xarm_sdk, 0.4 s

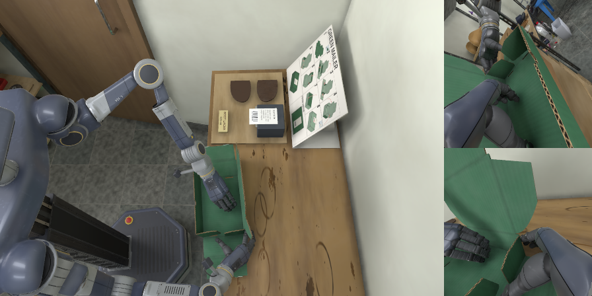R 541 -111 896, -9 81 -58, 98 18 10, 96, tips 15 -13 123, 21 105 125, 4 106 125, -13 107 122, -28 104 102. L 521 42 876, 36 1 -93, -16 99 -5, 81, tips 10 6 123, 17 -85 126, 4 -96 125, -12 -97 122, -28 -97 106. Base. Camera 564 -340 2022, -2 46 -89, 99 -11 -8
right.set_servo_cartesian([541.4, -110.6, 896.3, 170.4, -53.9, 108.2])
right.set_gripper_position(850)
right.move_thumb(14.7, -12.6, 122.5)
right.move_index(21.1, 104.8, 124.6)
right.move_middle(4.0, 106.3, 125.2)
right.move_ring(-13.0, 107.1, 121.7)
right.move_little(-28.0, 104.3, 102.0)
left.set_servo_cartesian([520.6, 42.2, 876.3, -176.8, 20.7, -169.7])
left.set_gripper_position(720)
left.move_thumb(10.3, 5.6, 123.2)
left.move_index(16.7, -84.9, 126.0)
left.move_middle(3.9, -96.4, 125.1)
left.move_ring(-12.2, -96.8, 121.7)
left.move_little(-27.9, -97.1, 106.0)
base.move(0.0, 0.0, 0.0)

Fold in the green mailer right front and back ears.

right.set_servo_cartesian([549.5, -116.2, 892.9, 170.6, -54.0, 107.9])
right.set_gripper_position(846)
right.move_thumb(14.8, -11.9, 122.7)
right.move_index(21.3, 105.4, 124.7)
right.move_middle(4.0, 106.0, 124.5)
right.move_ring(-12.9, 106.3, 121.7)
right.move_little(-28.0, 104.0, 102.7)
left.set_servo_cartesian([521.4, 43.7, 858.2, -177.9, 20.1, -170.2])
left.set_gripper_position(737)
left.move_thumb(14.9, 1.4, 124.2)
left.move_index(20.9, -95.8, 125.7)
left.move_middle(4.0, -95.9, 125.1)
left.move_ring(-12.2, -96.6, 121.7)
left.move_little(-27.5, -97.4, 105.8)
base.move(0.0, -0.1, 0.0)
